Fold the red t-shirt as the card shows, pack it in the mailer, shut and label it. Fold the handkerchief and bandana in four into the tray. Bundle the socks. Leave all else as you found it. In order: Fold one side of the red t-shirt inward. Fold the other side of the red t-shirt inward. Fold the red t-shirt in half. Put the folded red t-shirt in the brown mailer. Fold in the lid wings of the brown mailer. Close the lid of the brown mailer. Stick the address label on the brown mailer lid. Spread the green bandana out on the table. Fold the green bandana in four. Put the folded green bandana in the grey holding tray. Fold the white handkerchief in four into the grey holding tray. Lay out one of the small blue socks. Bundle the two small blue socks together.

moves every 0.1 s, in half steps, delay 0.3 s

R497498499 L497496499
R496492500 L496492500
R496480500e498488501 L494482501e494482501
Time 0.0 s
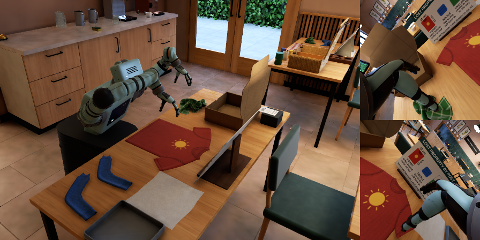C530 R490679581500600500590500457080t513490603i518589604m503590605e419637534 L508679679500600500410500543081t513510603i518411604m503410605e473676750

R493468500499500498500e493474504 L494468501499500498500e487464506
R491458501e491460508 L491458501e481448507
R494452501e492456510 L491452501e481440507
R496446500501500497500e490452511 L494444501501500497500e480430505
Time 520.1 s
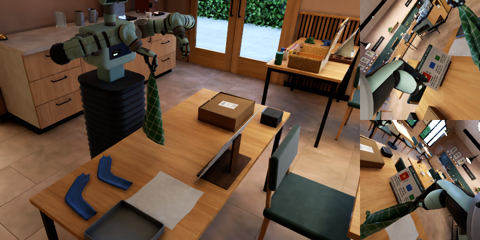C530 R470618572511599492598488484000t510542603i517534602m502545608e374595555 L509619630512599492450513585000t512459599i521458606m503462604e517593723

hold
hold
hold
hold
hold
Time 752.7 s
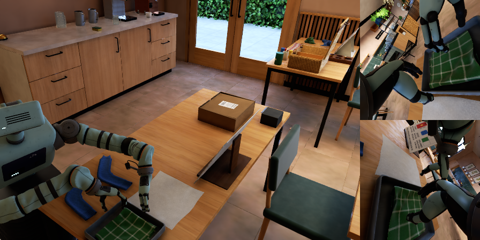C530 R439715449512599489598489516053t512506604i518572605m504573605e346685414 L470715456514599493494508599054t513494604i518427606m503428605e442707544

R471500451503526503500 L476500482500480506500
R471500451504524501500 L476498482502480504500
R471500448504524501500 L476500482500480503500
R471500448505524504500 L476500479499480504500
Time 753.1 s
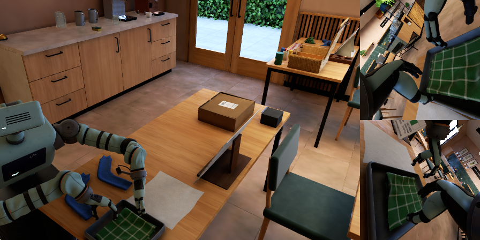C530 R432716436508599490599491494053t512506604i518572605m504573605e340683408 L464716451511599496475507597054t513494604i518427606m503428605e442706541

R471502451505524504500 L477502480499478504500
R471504451504524501500 L476504482502478504500
R471506451504524501500 L475504481502480504500
R471506451503524503500 L476506482500480503500
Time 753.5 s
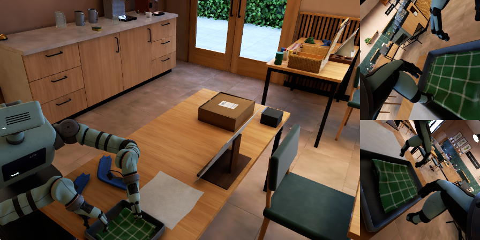C530 R427717426505600492597493477053t512506604i518572605m504573605e334683404 L460717447509600497462506592054t513494604i518427606m503428605e441705537

R472508450503524503500 L476508482499480504500
R472510450503524503500 L477510480499480504500
R471512451503524503500 L479512482502480504500
R471512451504526501500 L476512482500478506500
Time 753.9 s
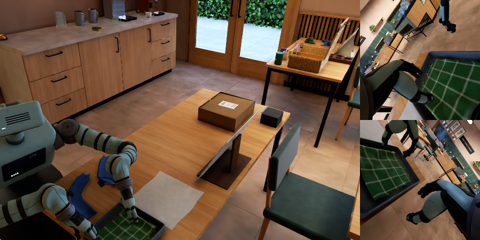C530 R421719415503600495591495459053t512506604i518572605m504573605e328683400 L455719443506600499447504585054t513494604i518427606m503428605e440705532

R471512451504526501500 L476510482499478504500
R476512455503522503500 L478510483500482503500
R479510460502520501500 L481510486500484503500
R481508470502516501500 L485508490500486503500
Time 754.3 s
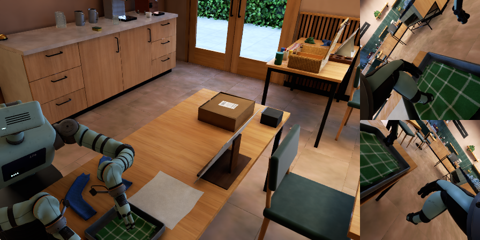C530 R415722404501600498582498442053t512506604i518572605m504573605e323683397 L451723438502600500434502575054t513494604i518427606m503428605e438705526

R486504480502510501500 L490504494500490503500
R492500491 L493502499
hold
hold
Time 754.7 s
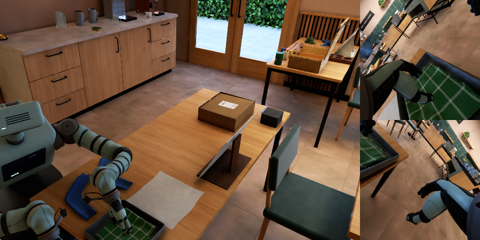C530 R411725396500600500574500433053t512506604i518572605m504573605e320684396 L448725435500600500426500567054t513494604i518427606m503428605e436706522

L499496502
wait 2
R500498503
L500496503
R500496503
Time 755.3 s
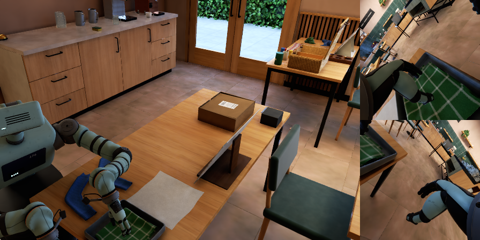C530 R411725396500600500574500433053t512506604i518572605m504573605e320684395 L447725435500600500426500567054t513494604i518427606m503428605e436706522

hold
hold
hold
B500503501
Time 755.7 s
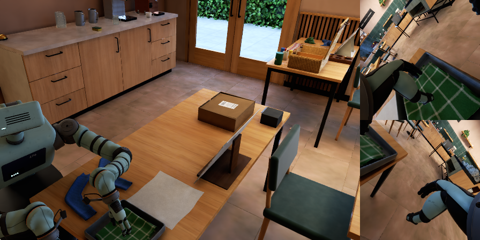C530 R411725396500600500574500433053t512506604i518572605m504573605e320684396 L448725435500600500426500567054t513494604i518427606m503428605e436706522

B500511503
B499522506
B498533508
B498543511
B498552514
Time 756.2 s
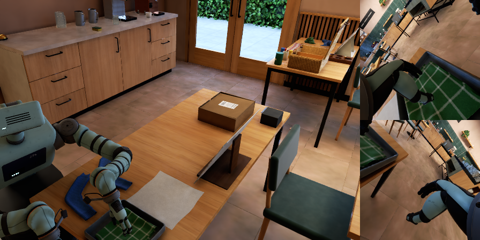C530 R414725398500600500574500433053t512506604i518572605m504573605e325684400 L450725438500600501426500567054t513494604i518427606m503428605e440706527

B498558515
B497561516
B497563517
B497563517
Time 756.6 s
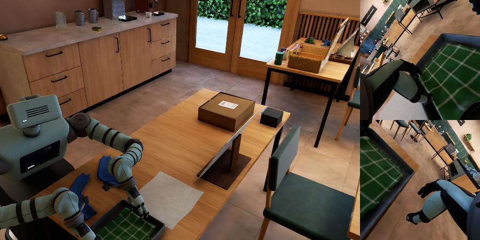C530 R435725423500600500577500437053t512506604i518572605m504573605e345684418 L470725464500600500423500563054t513494604i518427606m503428605e454706550

B497560516
B497554514
B498546512
B499538510
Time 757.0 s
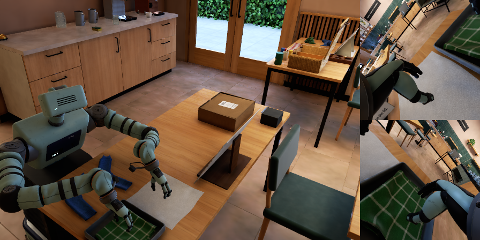C530 R456725448500600500580500440053t512506604i518572605m504573605e368684442 L488725491500600500420500560054t513494604i518427606m503428605e470706579

B499527507
B499516504
hold
hold
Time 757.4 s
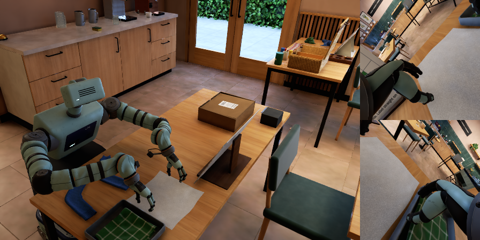C530 R471725469499600499582500443053t512506604i518572605m504573605e381684457 L502725513500600500418500557054t513494604i518427606m503428605e480706598

hold
hold
hold
hold
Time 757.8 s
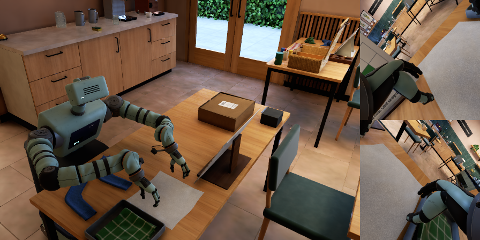C530 R472725471500600500582500443053t512506604i518572605m504573605e383684459 L503725515500600500418500557054t513494604i518427606m503428605e481706599

hold
R499504498 L499504498
R500512497 L500512497
R503524497 L500522494499500498500
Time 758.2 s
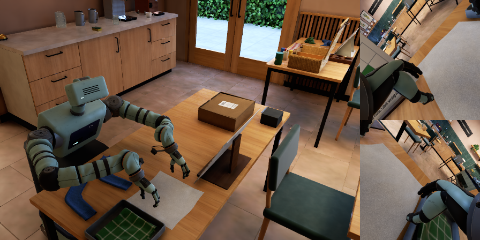C530 R473725471500600500582500443053t512506604i518572605m504573605e383684459 L503725515500600500418500557054t513494604i518427606m503428605e481706599

R505534496500500497500 L500532494
R502538496 L500538497
R499536498 L499536498
R498526501 L498526501
